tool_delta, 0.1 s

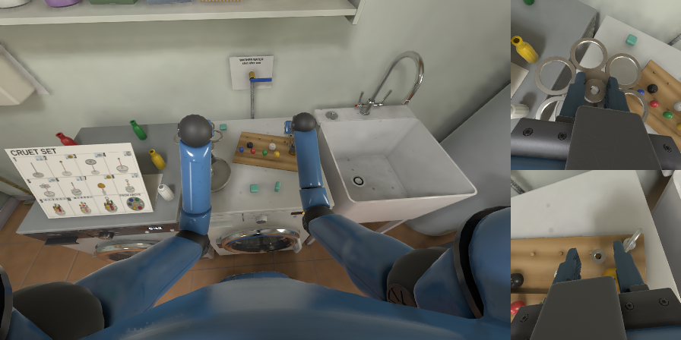R 169 613 637, 3 76 65, 100 0 -4, 45. L -202 470 478, -28 68 67, 93 1 37, 28. Base. Camera 729, 0 83 56, 100 0 0

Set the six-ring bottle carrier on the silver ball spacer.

R500500500 L477500482498499501472 B500500500
